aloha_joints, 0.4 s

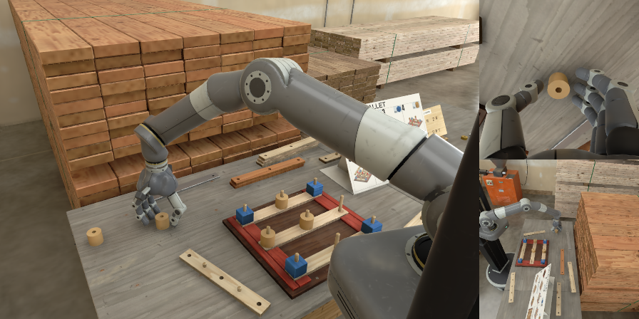R joints -34 68 11 57 -29 63 -26, 620 465 34, 2 3 -100, 58 81 4, 56, tips 0 -41 176, 30 38 178, 0 38 178, -30 38 178. Torso joints 855. Base. Camera -261 429 701, 85 -20 -48, -23 -97 0
[-0.600, 1.185, 0.186, 1.002, -0.497, 1.092, -0.460, 0.37, 0.000, -0.041, 0.176, 0.030, 0.038, 0.178, 0.000, 0.038, 0.178, -0.030, 0.038, 0.178, 0.855, 0.000, 0.000, 0.000]

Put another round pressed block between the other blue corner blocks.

[-0.598, 1.185, 0.186, 1.002, -0.497, 1.092, -0.462, 0.31, 0.000, -0.032, 0.176, 0.030, 0.030, 0.178, 0.000, 0.030, 0.178, -0.030, 0.030, 0.178, 0.855, 0.000, 0.000, 0.000]
